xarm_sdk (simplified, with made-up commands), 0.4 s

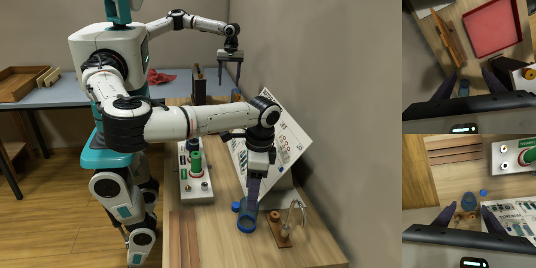R 448 -435 131, -1 0 -100, 24 97 0, 76. L 517 306 185, -1 0 -100, -98 22 1, 76. Base. Camera 260 -941 648, 8 85 -52, 100 -9 0
right.set_servo_cartesian([448.1, -434.8, 131.0, -180.0, -0.3, 166.3])
right.set_gripper_position(508)
left.set_servo_cartesian([517.2, 306.2, 185.3, 179.7, -0.3, -102.7])
left.set_gripper_position(507)
base.move(0.0, 0.0, 0.0)

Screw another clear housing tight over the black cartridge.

right.set_servo_cartesian([448.2, -434.8, 131.1, -179.9, -0.3, 166.3])
left.set_servo_cartesian([570.5, 391.5, 158.4, 180.1, 0.0, -84.2])
